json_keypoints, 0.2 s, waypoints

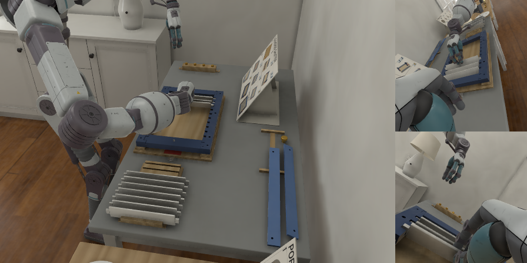R 481 65 869, 3 54 -84, 5 84 54, 0, tips 22 48 153, 32 67 155, 6 69 154. L 342 432 992, 1 0 -100, -46 89 0, 50, tips 22 -23 153, 29 -93 155, 6 -93 154. Base. Camera 757 -1329 1736, -13 80 -59, 99 16 0
{"right": {"points": [478.1, 0.4, 969.7, 480.6, 56.4, 863.1, 481.6, 73.2, 873.9], "thumb": [21.7, 47.5, 153.0], "index": [31.6, 67.0, 154.6], "middle": [5.6, 68.7, 153.9]}, "left": {"points": [341.5, 431.8, 1112.5, 326.1, 462.7, 992.4, 358.2, 401.0, 992.6], "thumb": [21.5, -23.0, 152.7], "index": [29.3, -92.7, 154.7], "middle": [5.5, -93.3, 154.1]}, "base": [0.0, 0.0, 0.000]}

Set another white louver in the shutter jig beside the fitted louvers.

{"right": {"points": [478.0, 6.5, 958.7, 480.6, 62.4, 852.1, 481.6, 79.4, 862.9], "thumb": [25.2, 76.3, 140.4], "index": [29.1, 47.8, 145.8], "middle": [6.3, 58.9, 149.0]}, "left": {"points": [341.5, 431.7, 1112.4, 326.0, 462.8, 992.3, 358.3, 400.7, 992.5], "thumb": [21.6, -23.1, 152.8]}}
